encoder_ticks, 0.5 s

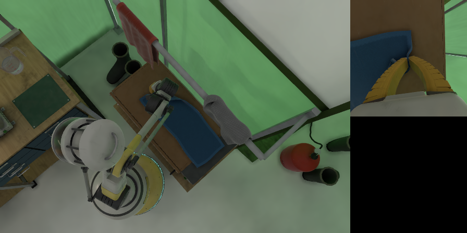R joints -65 25 129 22 89 19, 164 523 920, -33 17 -93, -66 66 36, 1. Torso joints 41. Camera 291 115 2287, 0 20 -98, 100 6 1
1305,2332,3514,2296,3061,2260,1,41

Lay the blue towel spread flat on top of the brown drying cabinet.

1298,2298,3534,2307,3054,2265,1,41
